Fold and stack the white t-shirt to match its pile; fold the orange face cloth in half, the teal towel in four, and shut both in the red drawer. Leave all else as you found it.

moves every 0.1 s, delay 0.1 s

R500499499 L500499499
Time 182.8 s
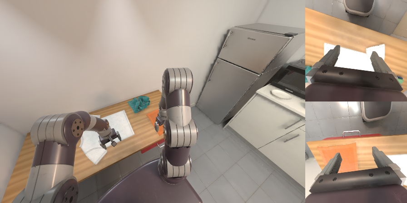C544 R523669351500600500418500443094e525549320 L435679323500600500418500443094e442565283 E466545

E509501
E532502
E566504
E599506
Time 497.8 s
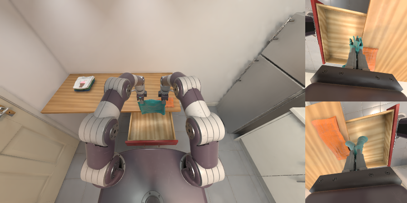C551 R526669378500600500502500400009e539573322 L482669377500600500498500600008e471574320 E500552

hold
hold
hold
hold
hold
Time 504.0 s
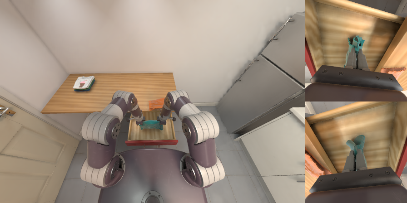C551 R524716355495599516503516401009e533594323 L479716353503599516496484599008e472594321 E500552

R500504493498499500500 L500504493498500500500
R500502496 L500502495
hold
hold
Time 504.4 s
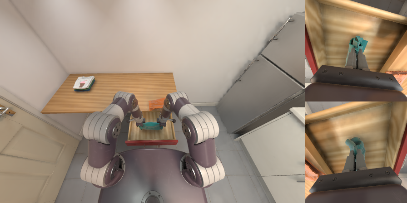C551 R524718352495599514503514401009e533595322 L479718351503599514496486599008e472595321 E500552

hold
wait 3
R500495501 L501495501
R500490504500500499500 L501490504
R500485506501500499500 L500485506501500500500
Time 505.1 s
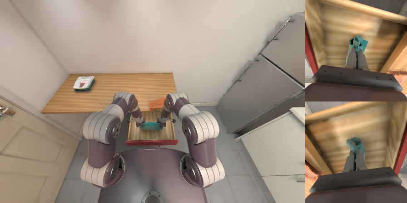C551 R524717353495599514504514401009e533594322 L479717351503599514497486599008e472594321 E500552

R500483507 L500483508
R500482508501501500500 L501481508501500500500
R500482509501501500500 L501481509501500500500
R500483511502500500500 L501483511502499500500
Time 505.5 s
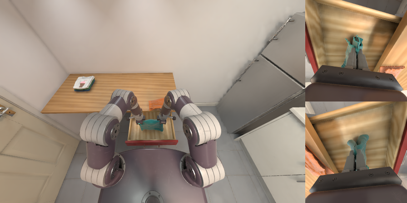C551 R524709357496599515503516401009e534588322 L479709355503599516497484599008e472588319 E500552

R500484513 L500485513
R500486515502500500500 L500486515502500500500
R500488517503500500500 L500487516502500500500
R500489517503500500500 L501489517503500500500
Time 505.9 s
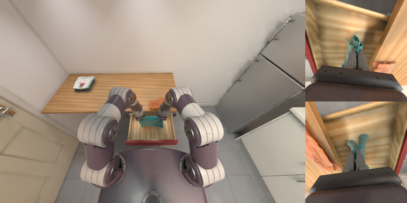C551 R524704362496598518503518402009e535585322 L479704361503598518496482598008e471585319 E500552

R500489516503500501500 L501489517503500500500
R500491518503500501500 L500491518503500499500
R500494519503500500500 L500493519503500499500
R500498519503500500500 L500498519503500500500
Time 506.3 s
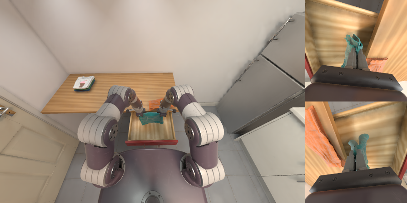C551 R523700371495597522503522402009e536585323 L479700370504597522496478597008e470584321 E500552

R500500520503500500500 L500501519503500500500
R501506516 L500506516
R501511511 L500511511
R500516504 L500515504
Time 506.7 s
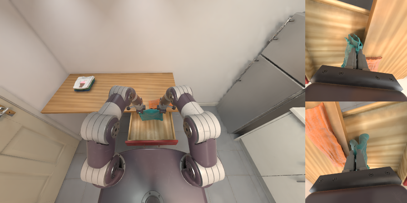C551 R524702377495597523503523403009e536589326 L479702376504597524496476597008e470589323 E500552

R500517498 L500517498
R500516491500500500500 L500516491500500500500
R500513487499500500500 L500514487499500500500
R500510483499500500500 L500510483499500500500
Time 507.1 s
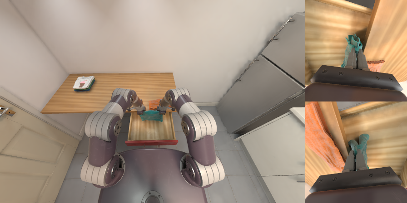C551 R524709376495597523503523403009e536594327 L479709375504597524496477597008e470594324 E500552

R500507480499500500500 L500507481498500500500
R500505479498500500500 L500505480498500501500
R500506479 L500506479498500501500
R500506481498500500500 L500506479498500500500
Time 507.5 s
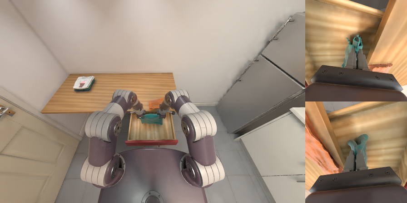C551 R524713369495598520503520402009e535594325 L479712367503598521496479598008e471594323 E500552

R500507480497500500500 L500507479497500500500
R500507480497500499500 L500507481497500500500
R500507480496499499500 L500507481496500501500
R499506483e498502502 L500506483497500501500e501505496
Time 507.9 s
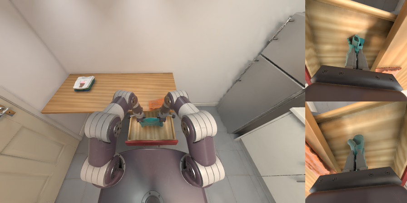C551 R524716361496599517503517401009e534595325 L479716359503599517496483599008e472595323 E500552

R499504487497500499500e498503499 L500504487497500500500e501503497
R500502492e499503499 L500502492498500500500e500502499
Re500501499 Le500501501
hold
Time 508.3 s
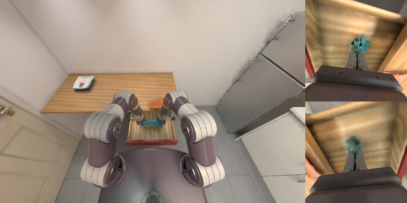C551 R524717356497599513503513401009e533595324 L479717355503599514496486599008e472595322 E500552

hold
hold
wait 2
R500495499499500500500 L500496499499500500500
R500492498 L500492498
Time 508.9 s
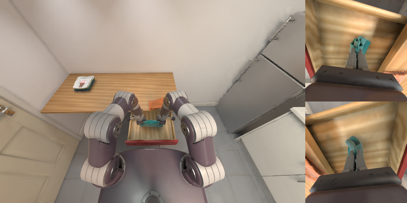C551 R524716356497599513503513401009e533594324 L479716355503599513496487599008e472595322 E500552

R500488497498500500500 L500487497498500501500
R500485496497500500500 L500485496497500501500
R500484497497499500500 L500484497497500500500
R500484497497499499500 L500484496496500500500
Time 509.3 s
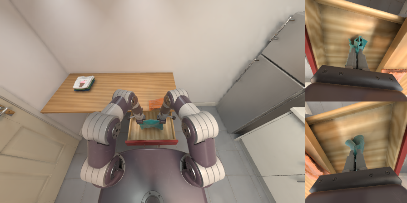C551 R524711356497599511503511401009e534590323 L479711354502599511496489599008e472590321 E500552

R500484497497500499500 L500484497497500501500
R500483497496500499500 L500484497497500501500
R500484498496500499500 L500483498496500501500
R500484499496500499500 L500484499495500501500
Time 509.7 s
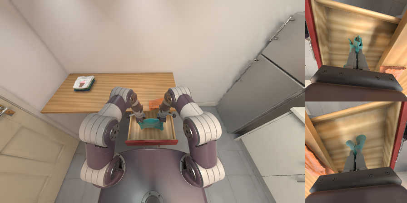C551 R524705355498600506504506400009e534584322 L479705353501600507496493600008e472584319 E500552

R500484500496500499500 L500484500495500501500
R500486502495500499500 L500486502496500501500
R500493506 L500492505
R500500510 L500500510498500500500
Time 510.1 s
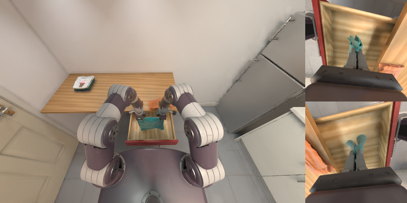C551 R524699356499600501504501400009e534582322 L479699354500600501496499600008e472582319 E500552

R501505512 L500505513499500500500
R500506513 L500507513
R500507512 L500507512
R500507512 L501507512
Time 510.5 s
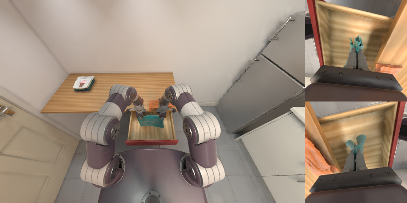C551 R524702362499600500504500400009e534586325 L479702360500600500496500600008e472586322 E500552

R501507512 L501507512
R501507512 L500507512
R500507513 L500507513
R500507512 L500507512
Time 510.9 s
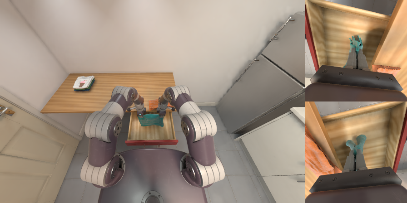C551 R524705367499600500504500400009e535591328 L479705366500600500496500600008e471591325 E500552

R500506510 L500506510
R500503507 L500503507
R500501503 L500501503
hold
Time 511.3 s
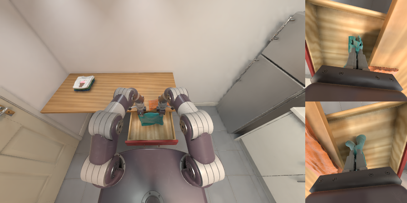C551 R524707371499600500504500400009e535595329 L479707369500600500496500600008e471595327 E500552

hold
hold
hold
hold
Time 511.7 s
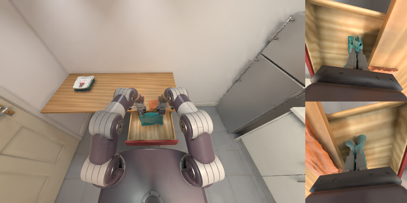C551 R524707371499600500504500400009e535595329 L479707369500600500496500600008e471595327 E500552

hold
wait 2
R500502499 L500502499
R500505499499500499500 L500505499
R500508499 L500508499
